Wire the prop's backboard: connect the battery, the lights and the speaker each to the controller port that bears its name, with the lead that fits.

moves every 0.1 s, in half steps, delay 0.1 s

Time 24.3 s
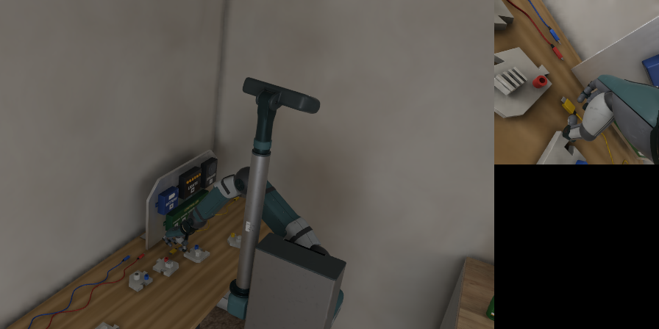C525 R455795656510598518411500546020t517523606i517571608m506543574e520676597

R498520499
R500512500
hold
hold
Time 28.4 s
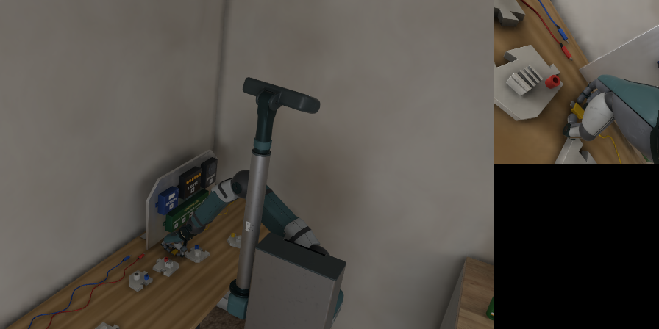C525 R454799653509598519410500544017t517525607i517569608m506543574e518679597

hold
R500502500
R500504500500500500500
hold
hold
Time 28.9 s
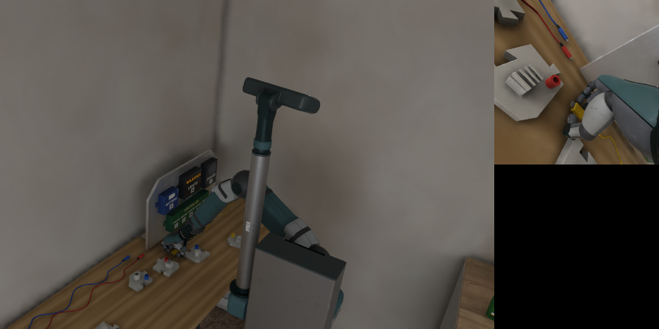C525 R453800653509598519410500544017t517525607i517569607m506543574e518679597

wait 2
Rt500505499i500495500
hold
R502500501
Rt500502500i500496500
R500498500i500496500
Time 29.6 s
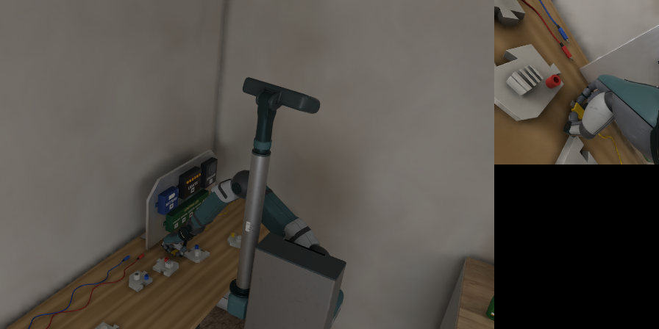C525 R454800653509598519410500544010t517529606i518564607m506543574e518679597

Rt500502500i500496500
Rt500503500i500495500
Rt501503499i501497499
Rt501513494i502488493m500500497
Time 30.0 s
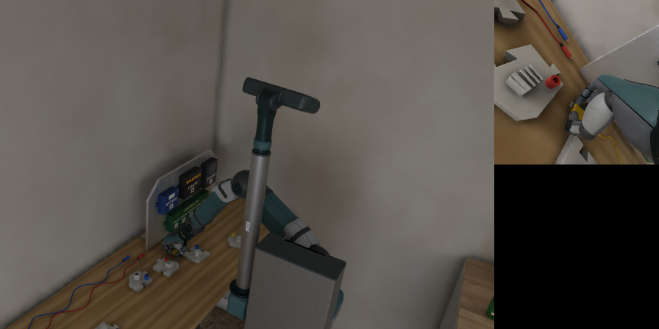C525 R453800653509598519410500544006t517531607i518561608m506543574e518679597

Rt503521487i505480486
R500486500t503524485i505478483m500500497
R503462499t503525485i506476483m500500497
R500444500t502525484m500500497
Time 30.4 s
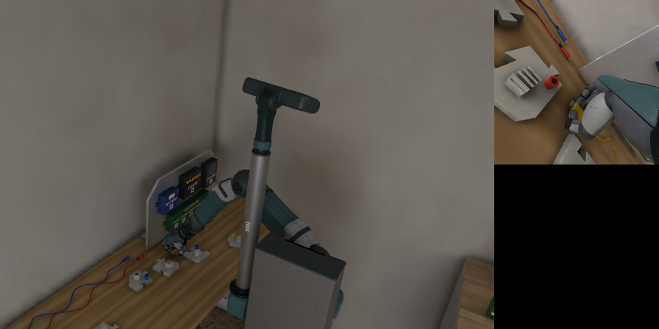C525 R453798653509598519410500544005t519532606i518561608m507544571e518678597

R500440500m500500497
R500456500i506476482m500500497
R500478500
Rt501525483m500500497
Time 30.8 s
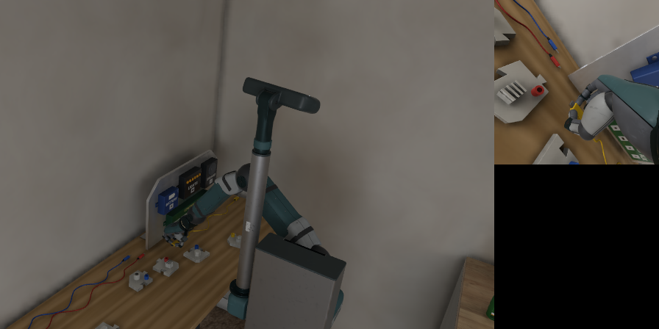C525 R453787653509598519410500544005t520532607i518561608m507544567e521671594

hold
hold
R506474496m500501498
R511446491
R519420485
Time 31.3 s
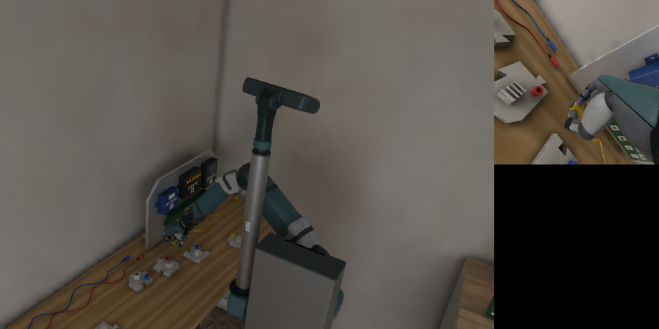C525 R454785653509598519410500544005t520533607i518561608m507544564e522669593

R526406479
R538406468
R549416453
R559432441
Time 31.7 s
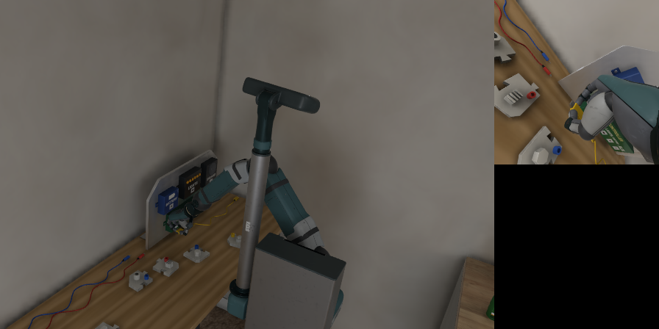C525 R459767648509598519410500544005t520533607i518561608m507545563e531655586

R566448433
R573468425498500499500
R574490419496500499500
R571514418496500501500
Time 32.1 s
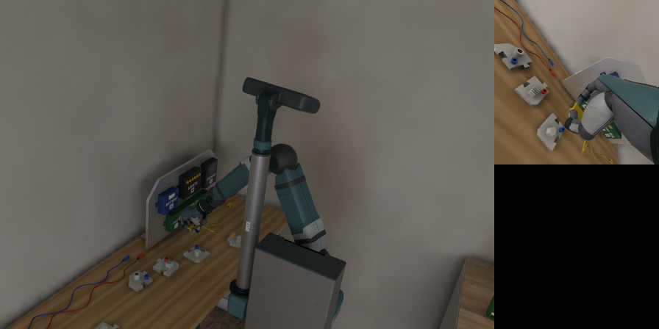C525 R473756634508598519410499544005t520533607i518561608m507545563e543642574

R564534420496502501500
R552558429496500501500
R539576439496500501500
R522594450494500500500
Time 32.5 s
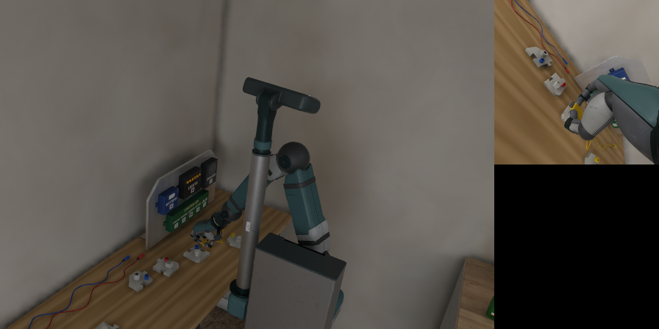C525 R486762618507598517410499544005t520533607i518561608m507545563e549638567

R510602463
R503606470497498501500
R500600475497498501500
R497584482t500525483i506475481
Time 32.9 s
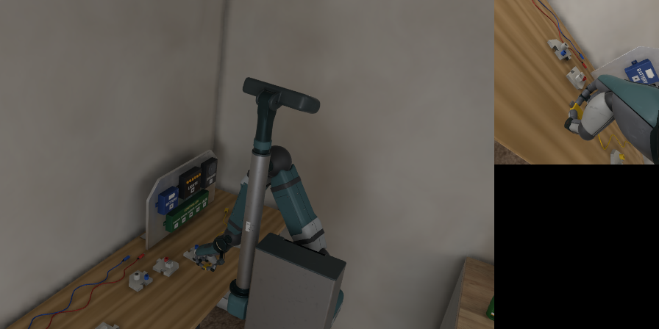C525 R489783609507599514410500544005t520533607i518561608m507545563e535647576

R497564491
R498546493
R499530496
R499514497
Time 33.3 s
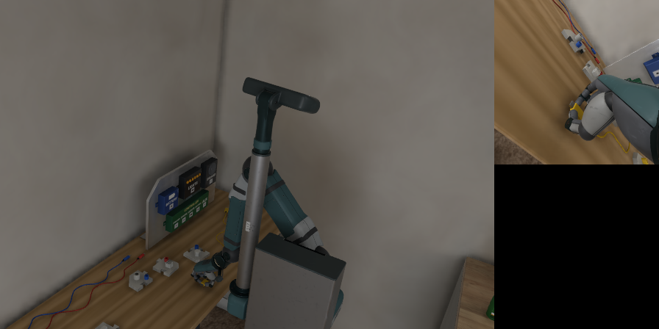C525 R489798607506599512410500543005t519533607i518561609m507545563e524658583

R501504498500500500500
hold
hold
hold
Rt501520487i505479485
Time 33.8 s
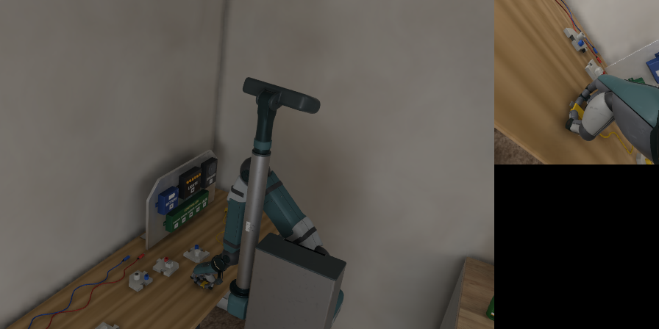C525 R489800606506599513410500543005t518533607i518561609m507545563e523660583

Rt500508496i502491496
Rt500499500i500501500
Rt500497500i500503500
Rt500495502i499505500
Rt498489500i498512500m500499505
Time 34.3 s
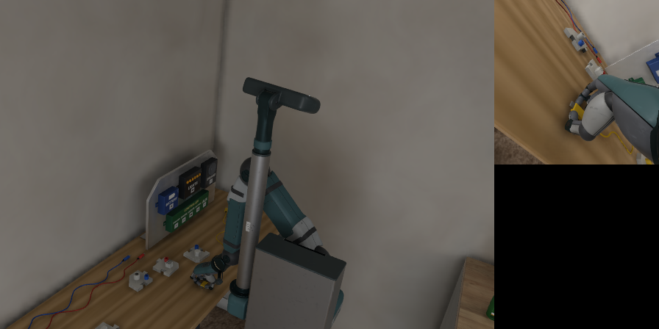C525 R489800606506599513410500543008t518530607i518562608m507545563e523660583

R500500500t499491499i498513499m500500506
Rt499492499i498511499m500500506
R500498500t500499499m500500506
R501476503t500501500i500499500m500499505
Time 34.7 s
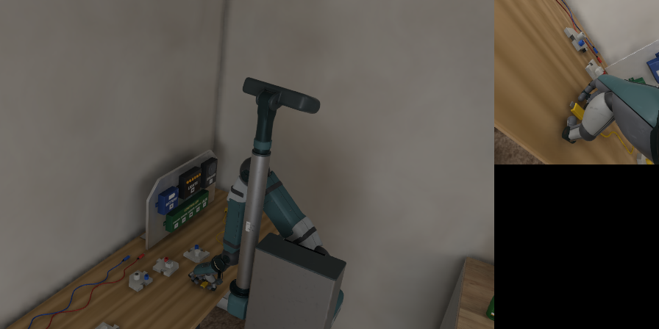C525 R489800606506599512410500543025t517520607i516576607m507544569e523660583

R503450505t500502500i500496501
R507440511500504500500i500495500
R508446515i500497500m500500501
R506468513500504500500
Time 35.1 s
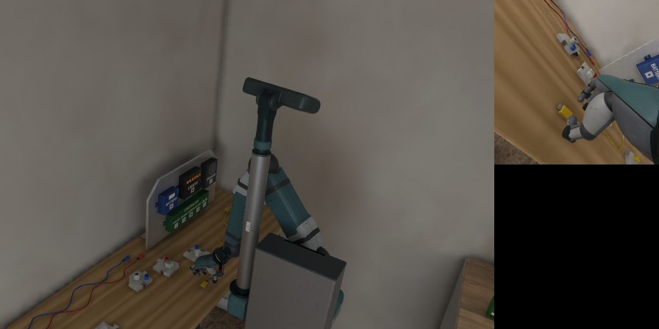C525 R490790608506599512410500544021t517522607i517572608m507543574e529653580

R502488507
hold
hold
R477494512500498500500t501503500i501496500
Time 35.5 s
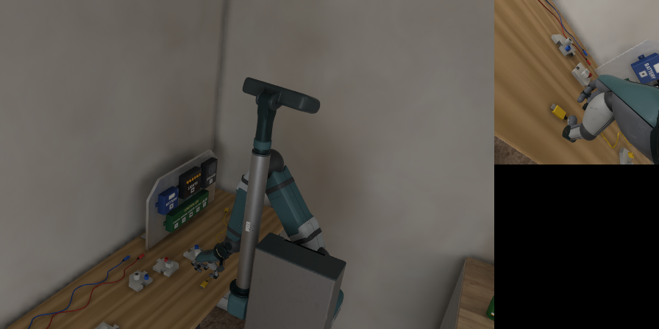C525 R490787609506599512411500545020t517522607i517571607m507543574e532650578

R451488522503494499500t501504500
R424482532503492499500t500501500i500499500
R404478543503492499500t500504498i500495498m500500499
R392478549503490499500t500501500i500499500m499500500
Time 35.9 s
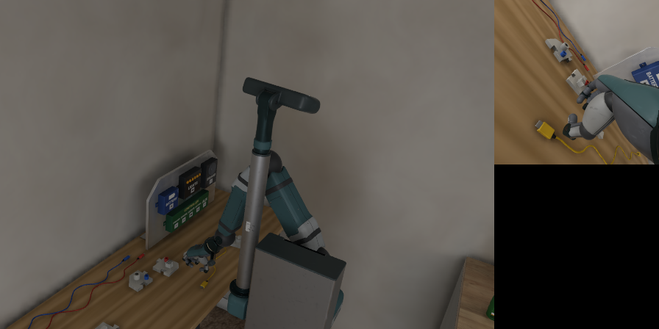C525 R478785614506599514409500542016t517525606i517568607m507543574e531651578

R387480550504490499500t500504499i501494499m500500499
R385484551504492501500t500499501i500502501m500500501
R383490550504492501500
R383498550504492499500
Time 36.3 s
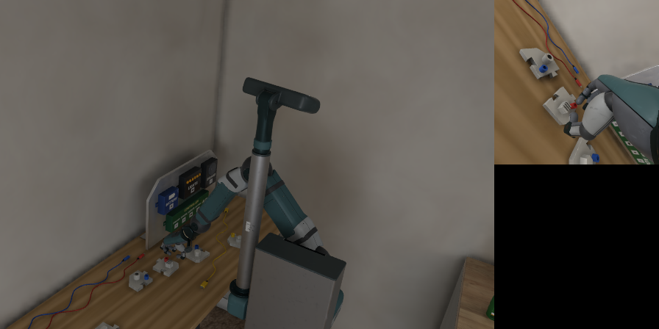C525 R454781626506598516407500536012t517527606i518566607m506543574e524657580

R383504550504492499500
R392506547504492501500
R402508544504494501500
R422506534504496501500
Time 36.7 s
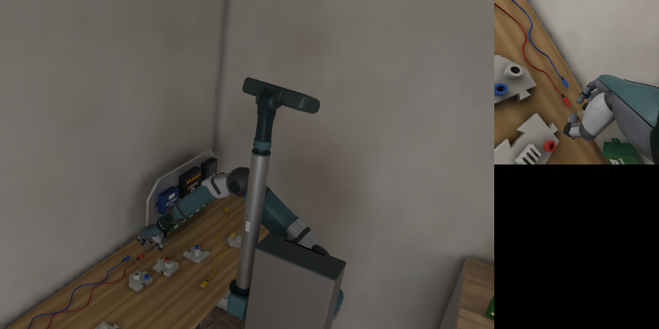C525 R430781637507598519405501530014t517526606i518568607m506543575e514671585

R442506523502496501500
R469504511
R491502503
R500500500501500503500
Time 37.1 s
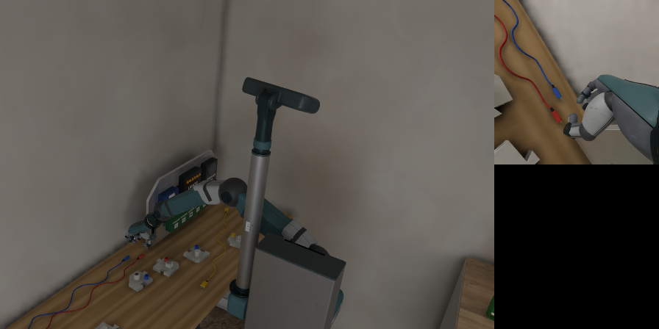C525 R420783641507598520404501528014t517526606i518568607m506543575e508682587

hold
hold
R502518501
R503538499
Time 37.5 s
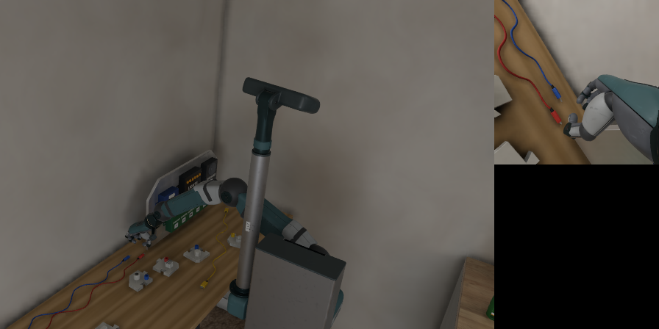C525 R420783641506598520404500528014t517526606i518568607m506543575e508682587

R503550499
R503552499
R503550499
R503544499
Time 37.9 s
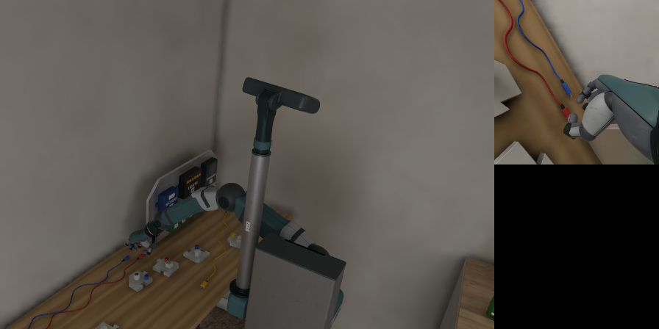C525 R420793641506598520404500528014t517526606i518568607m506543575e507688588

R501534498
R500520500
R501510498
hold
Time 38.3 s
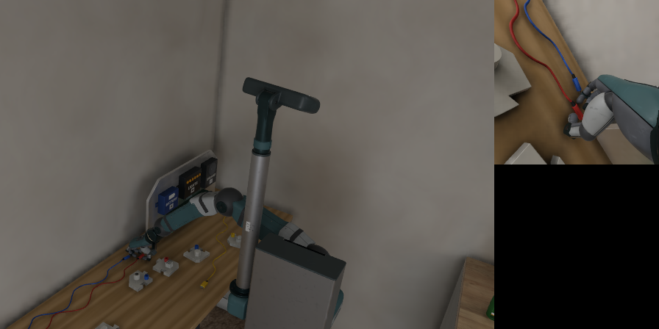C525 R420800641506598520404500528014t517526606i518568607m506543575e505693589

hold
Rt500505500i500496501
hold
Ri500495500
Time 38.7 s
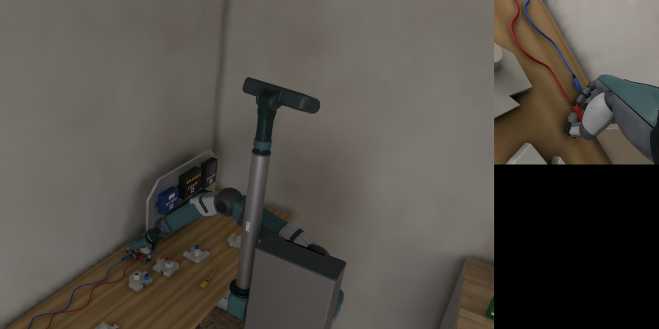C525 R420800641506598520404500528011t517528607i517566608m506543575e505693589

R502502501i501495500
Ri501495500
Rt501502500i501495500
Rt500503500i500495501
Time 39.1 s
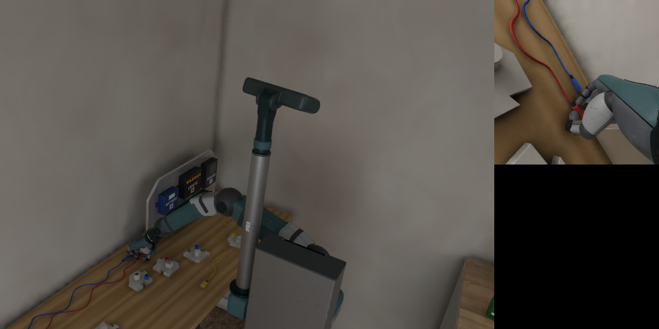C525 R420800641506598520404500528005t517532607i518560607m506543575e505693589

Rt500503500i500496501
Rt500503498i500497498m500500499
Rt502512492i503488492m500500497
Rt503521486i504481486
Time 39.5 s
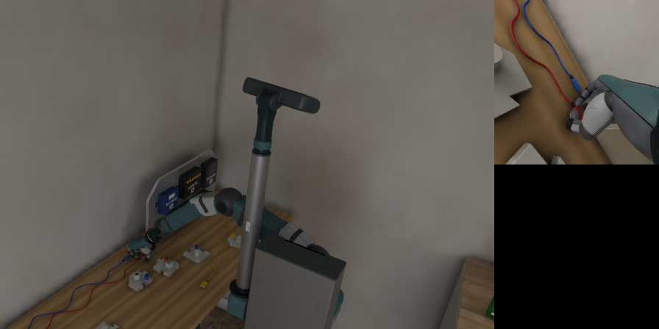C525 R420800641506598520404500528001t517534606i519557607m506543574e505693589

Rt504523485i505480485m500500497
R500496500t502519489i504481487m500500497
R500474500t502515492i503484490m500500497
R499450502t501511495i502487493m500500497
